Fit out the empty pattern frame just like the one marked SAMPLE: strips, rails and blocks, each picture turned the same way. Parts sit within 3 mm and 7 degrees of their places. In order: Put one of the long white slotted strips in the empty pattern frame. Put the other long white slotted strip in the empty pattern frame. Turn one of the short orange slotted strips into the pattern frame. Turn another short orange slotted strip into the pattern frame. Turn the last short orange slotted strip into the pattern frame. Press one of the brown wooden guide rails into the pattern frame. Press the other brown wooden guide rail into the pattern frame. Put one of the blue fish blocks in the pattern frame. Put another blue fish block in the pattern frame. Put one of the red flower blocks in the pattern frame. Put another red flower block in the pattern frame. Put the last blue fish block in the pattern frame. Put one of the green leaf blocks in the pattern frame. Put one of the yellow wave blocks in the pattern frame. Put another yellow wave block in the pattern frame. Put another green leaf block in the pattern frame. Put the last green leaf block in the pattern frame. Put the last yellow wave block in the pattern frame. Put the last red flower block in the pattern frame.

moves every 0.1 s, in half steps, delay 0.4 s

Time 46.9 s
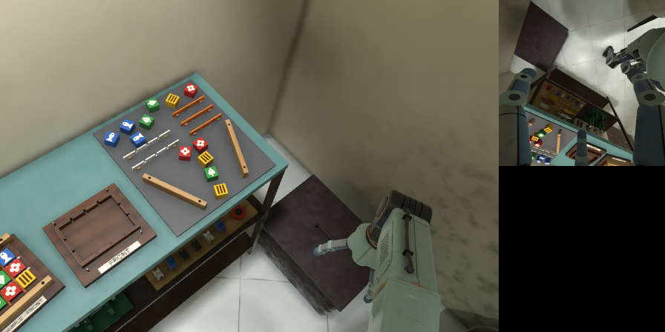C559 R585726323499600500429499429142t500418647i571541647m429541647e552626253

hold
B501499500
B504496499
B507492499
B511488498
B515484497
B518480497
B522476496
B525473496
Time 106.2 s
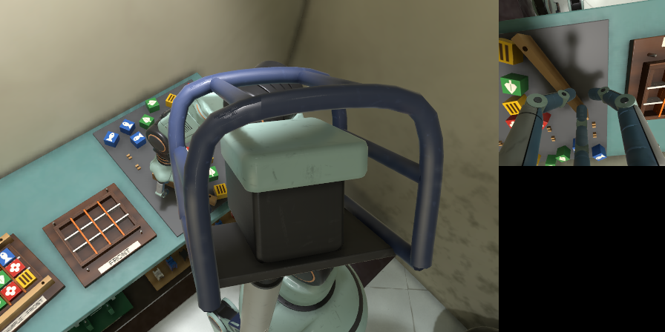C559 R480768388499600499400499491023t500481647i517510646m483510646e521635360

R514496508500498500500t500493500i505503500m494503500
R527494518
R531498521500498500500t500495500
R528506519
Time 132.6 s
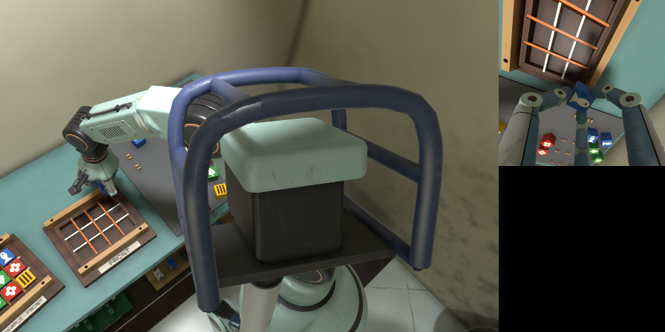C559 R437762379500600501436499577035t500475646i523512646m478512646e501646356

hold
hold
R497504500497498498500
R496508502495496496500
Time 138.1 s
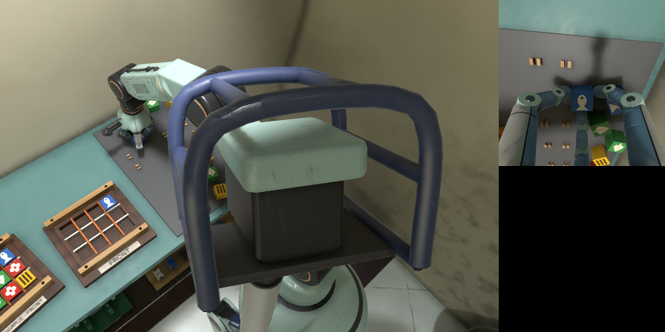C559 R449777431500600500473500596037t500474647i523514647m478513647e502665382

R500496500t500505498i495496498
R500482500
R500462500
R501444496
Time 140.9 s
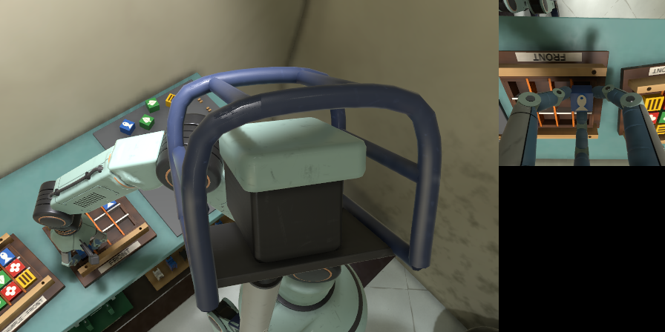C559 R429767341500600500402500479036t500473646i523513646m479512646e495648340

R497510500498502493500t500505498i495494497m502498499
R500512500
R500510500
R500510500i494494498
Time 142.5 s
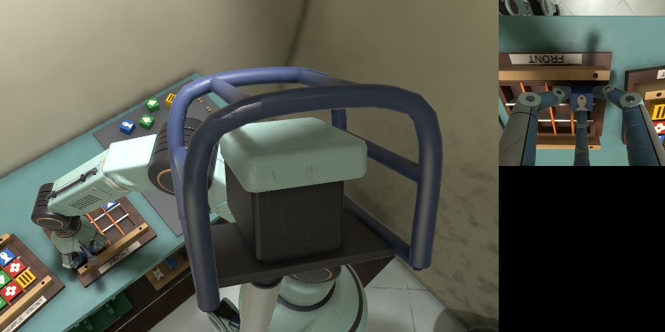C559 R428772341503600499402503480037t500473646i523513646m478512646e491651340

Ri502501500m498501500
R500488500t500501500
R502468501t500501500
R512456517t500499500i501501500m498501500
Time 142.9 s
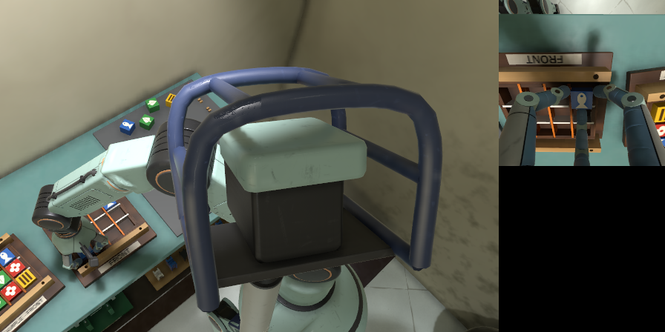C559 R428773341503600499402503480043t500469646i526514646m475514646e490652340

R532458544i501501500
R550470570
R563486586m498501500
R568496592
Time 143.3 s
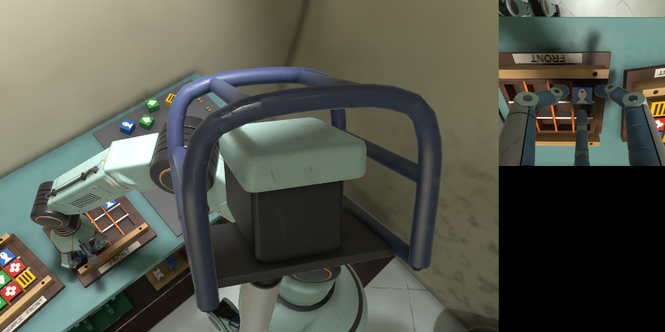C559 R430767342503600499402503480044t500470646i527515646m474515646e494649341

R569500595502498501500
R570500596t500499501m500500501
R570500596
R570500596
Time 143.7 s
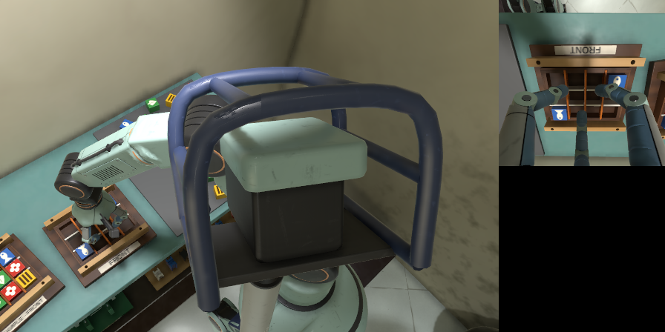C559 R445763362503600498402502480048t500468646i527516646m472516646e503642348

R569500595
R570500593503500500500
R571500594
R569500595
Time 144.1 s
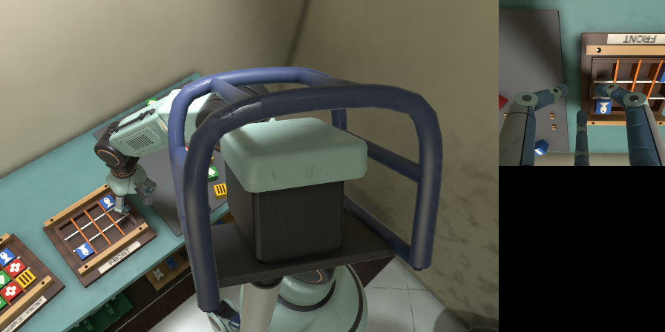C559 R460763382502600498402501479048t500467647i527516646m472516647e512639356

R567500594502500501500
R569500595
R571500594
R566504588
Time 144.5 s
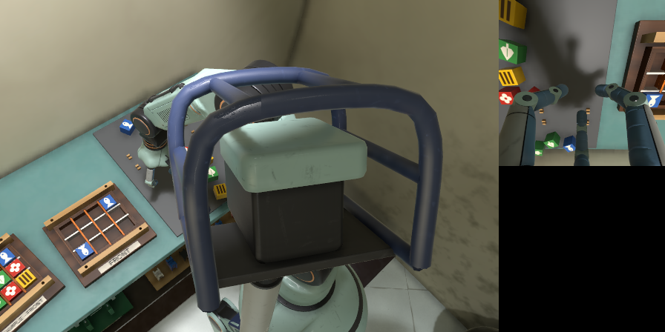C559 R476763402501600499402501479048t500467647i527516646m472516647e519638363

R561512584503498500500
R548522566
R528534539
R511530516
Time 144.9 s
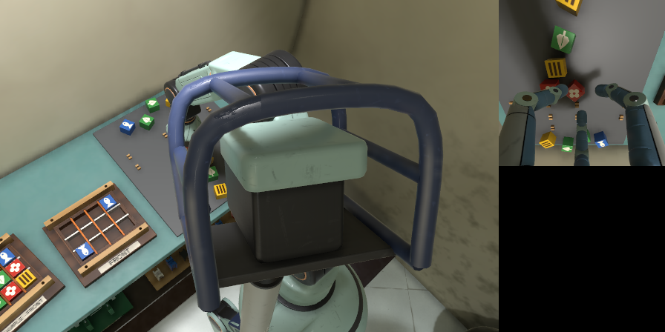C559 R489764420500600499402500479048t500467647i527516646m472516647e525639372

R502516504
hold
hold
R501510498t500497500i503502500m497502500
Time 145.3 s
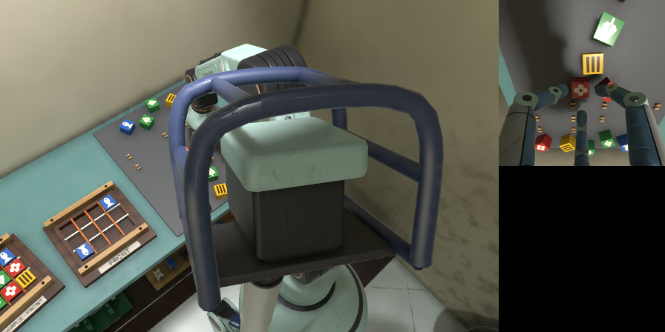C559 R496770429500600499402500478048t500467647i527516646m472516647e526643379

R504522498
R503528500
R500526500
R498520499
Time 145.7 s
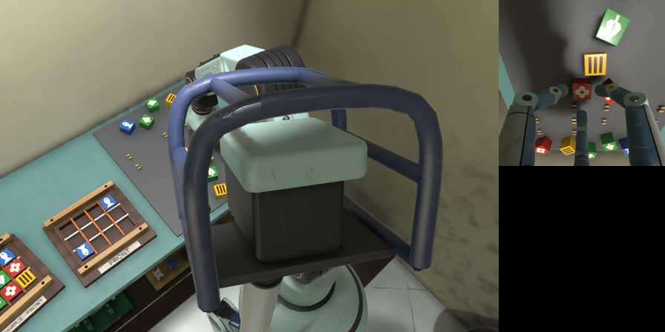C559 R497771429500600500402500478051t500466647i529517646m471517647e526644379

R500512500
R500506500
hold
hold
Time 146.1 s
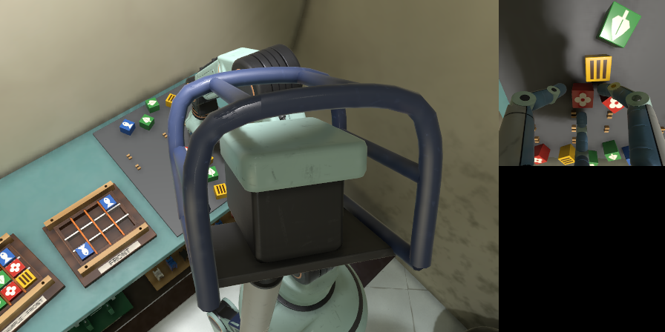C559 R497776429500600500402500478055t500464647i530518646m469518647e524646382

hold
Rt500513500i490494500m511494500
hold
Rt500505499i496497500m504497499
Rt500503498i495497498m505497498
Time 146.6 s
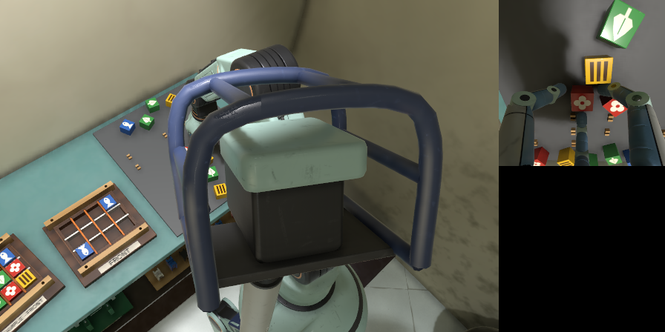C559 R497777429500600500402500479055t500464647i530518646m469518647e524647382

Rt500507497i491494496m508495496
Rt500509497i489493496m511494496
R500498500i490493496
R500496500t500505498i493495497m505497498
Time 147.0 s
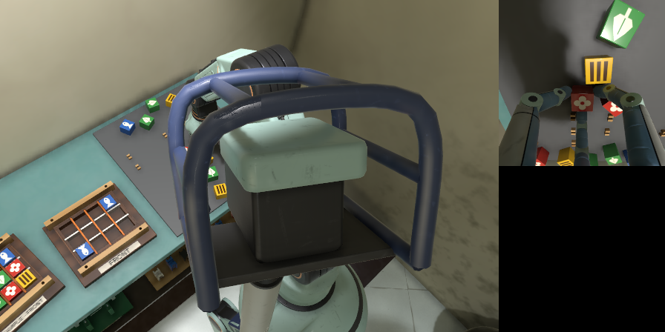C559 R497777429500600500402500479038t500473647i524514647m477513646e524647382

R500484500
R500464500
R498444496i494495497
R494428491
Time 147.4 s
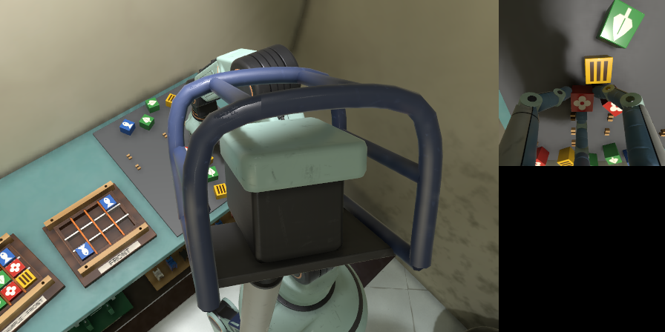C559 R497776429500600500402500479036t500474646i523513646m479512646e524647382

R480436470
R458462440
R441482415
R434494405
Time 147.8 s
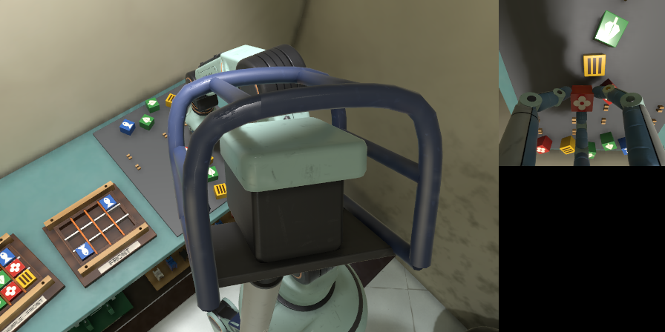C559 R496763428500600500402500479036t500474646i523513646m478512646e527641376

R431498400t500507498i493495497m507497497
R432500401499502502500i491494497m508496497
R432500401t500508497i490493496m508495496
R432502401
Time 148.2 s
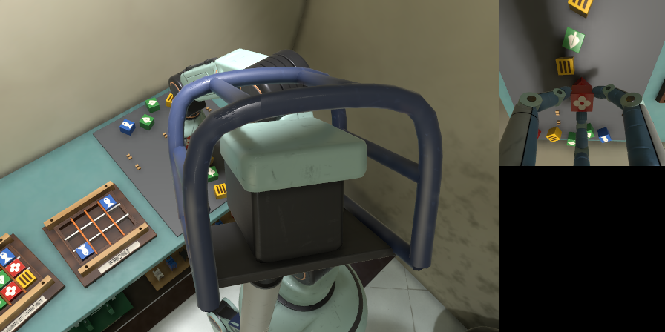C559 R483760409500600501402501479036t500474646i523513646m479512646e525636366

R432502401
R431502400m508495497
R431500400
R432500401
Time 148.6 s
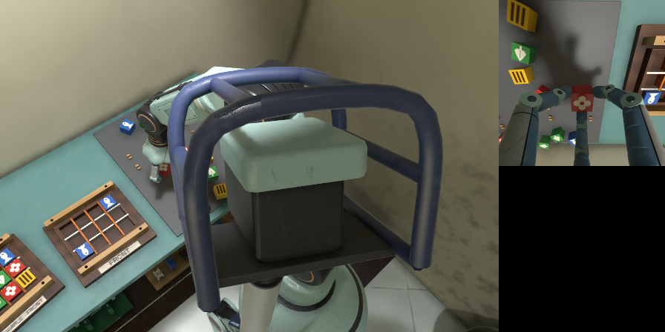C559 R469760391500600501402500479035t500474646i523513646m479512645e520635358

R434504402
R441514410497500500500
R452526431
R474538465
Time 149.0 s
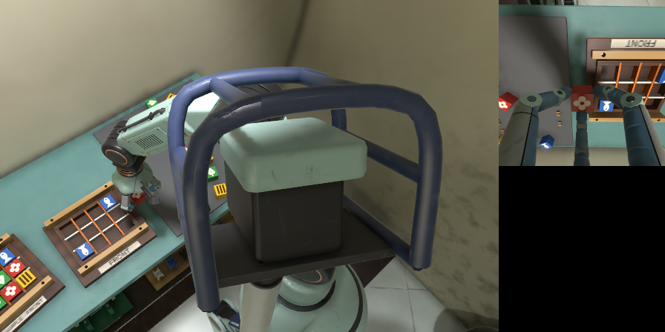C559 R454759369500600501402501480035t500474646i523513646m479512646e513636350

R490536487
R498518496t500507498i492493497m506496498
Rt500505498i494494497m504497498
hold
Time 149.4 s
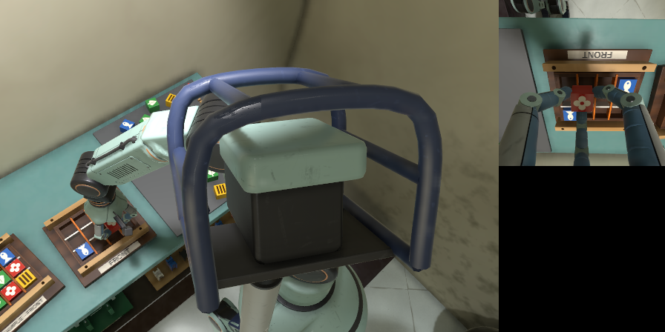C559 R444766355501600500402501480035t500474646i523513646m479512646e504641346

hold
R498504499
R497510498498498499500
R497512498
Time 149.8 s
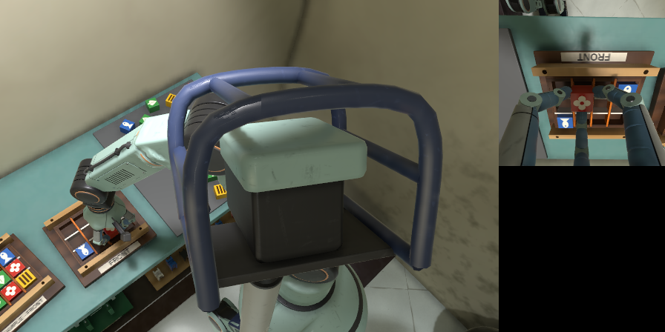C559 R444767354500600500402500480036t500474646i523513646m479512646e503642346

R498510499
R500510500
R502508501
R500510500
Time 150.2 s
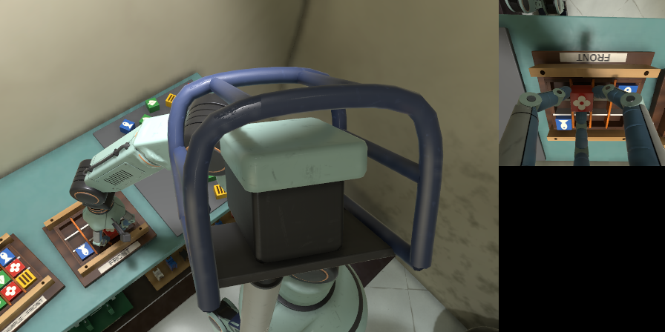C559 R443769354501600499402501479036t500474646i523513646m479511645e502643346

R500510500
R500506500
hold
hold
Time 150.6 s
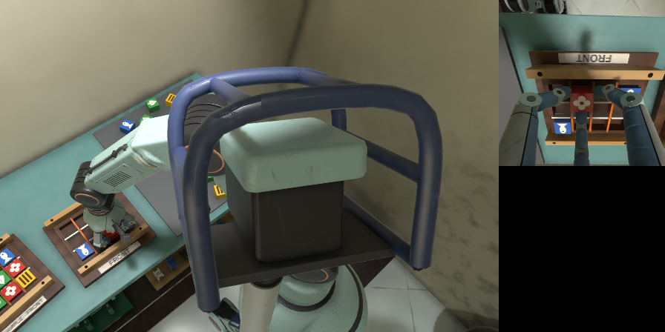C559 R443771354501600499402501479036t500474646i523513646m479511645e501644346

R500506500t500505499i496496498m503498499
R500512500t500502500i498499500m501499500
R500510500t500499500i501500500m499501500
R500504500t500497500i503501500m497502500
Rt500496500i503502500m497502500
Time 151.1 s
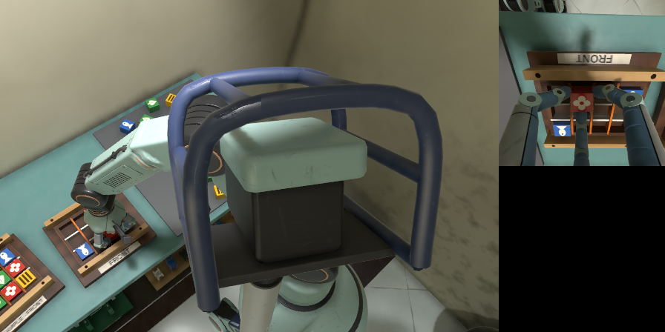C559 R443772354501600499402500479036t500474646i523513646m479512645e500645347

R500496500t500496500
R502478501i502501500
R505458506m498501500
R522454537500504500500t500499500m498502500
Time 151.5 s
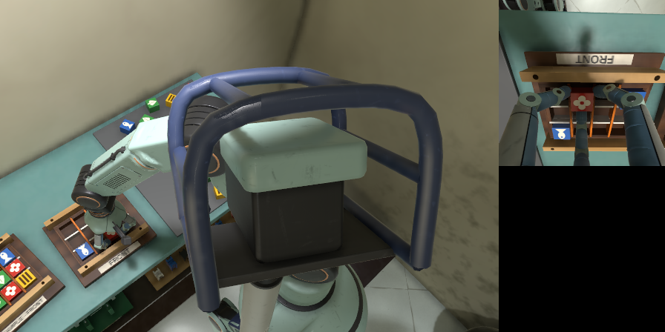C559 R443773354501600499402501479041t500472646i526514646m476513646e499645347

R540462570500508500500i501501500m498502500
R554478594500510500500
R561494604500510500500
R565500607501510498500
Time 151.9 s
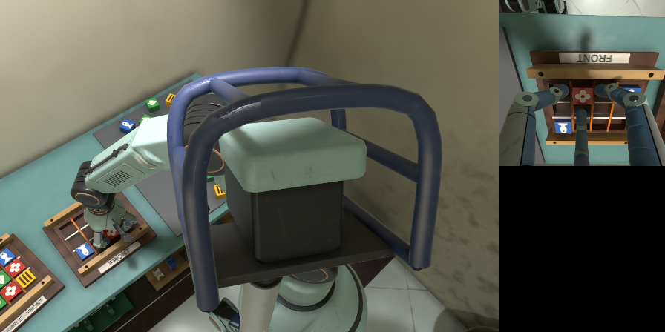C559 R445766357501600499402500480046t500469646i527515646m474515646e504641347

R566500608501510498500
R566500608501512498500
R565500607503512500500
R563500608503510500500
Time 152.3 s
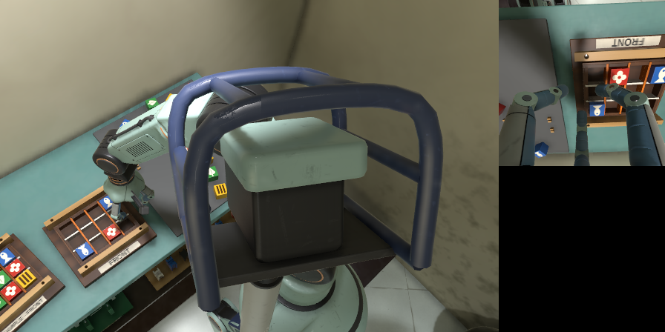C559 R457763376500600499401500486048t500468646i528516646m473516646e513638355

R565502607501510498500
R563508603501510498500
R552514590503510500500
R536526562
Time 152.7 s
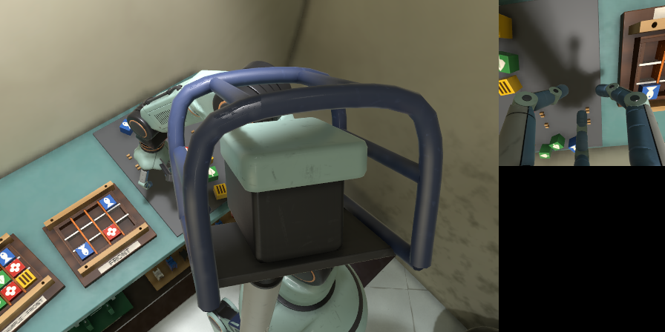C559 R473763402499600499400499495048t500468646i528516646m473516646e519638364

R520536533501504498500
R508526513
hold
hold
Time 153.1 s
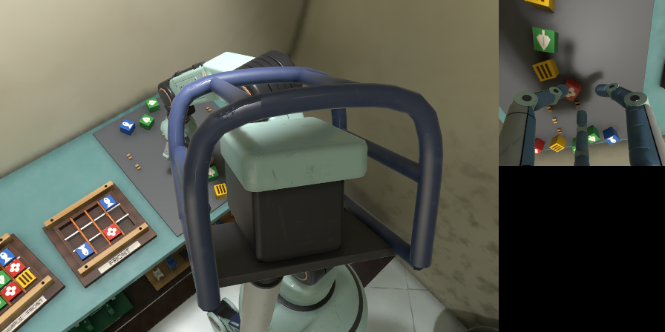C559 R484765419499600499400499502048t500468646i528516646m473516646e522642373

hold
R497512498t500496500i503502500m496502500
R495522496
R497528498
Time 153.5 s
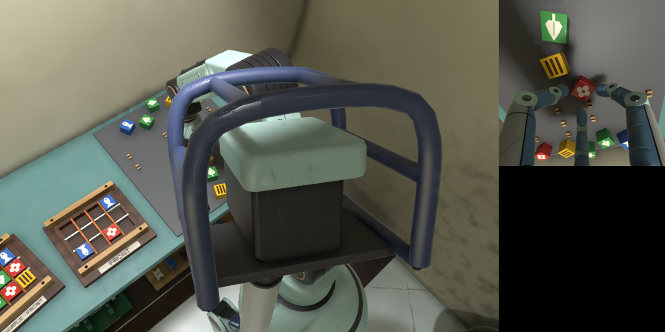C559 R486770422500600499400500503048t500468646i528516646m473516646e521643376

R498526499
R500520500
R500512500
R500506500
